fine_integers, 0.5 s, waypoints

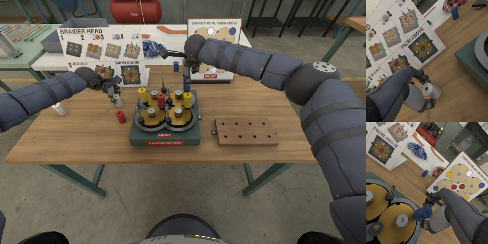R 694 -19 152, -1 0 -100, 100 4 0, 31, tips 15 22 125, 23 69 126, 6 68 125, -10 43 56, -22 42 51. L 694 339 47, 0 0 -100, -100 -4 0, 38, tips 15 -19 125, 23 -72 126, 6 -72 126, -10 -40 66, -21 -39 59. Base. Head 0 52. Camera 126 0 570, 62 0 -78, 0 -100 0
69384,-1864,15231,-21666,-22655,4,3120,1465,2231,12459,2350,6899,12556,637,6805,12500,-1004,4327,5552,-2182,4166,5086,69409,33917,4742,-22622,21798,33,3835,1520,-1906,12453,2341,-7249,12580,643,-7233,12568,-972,-4020,6568,-2126,-3897,5933,0,0,0,0,9021

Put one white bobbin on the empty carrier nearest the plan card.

69221,-5016,18408,-21748,-22751,-27,5082,1464,1322,12459,2360,7952,12557,634,7952,12499,-999,4080,6320,-2084,3922,5746,69387,33877,4487,-22610,21792,21,1392,1522,-2437,12414,2342,-6392,12583,636,-6118,12568,-974,-4022,6568,-2101,-3899,5946,31,1,-2,7,9023
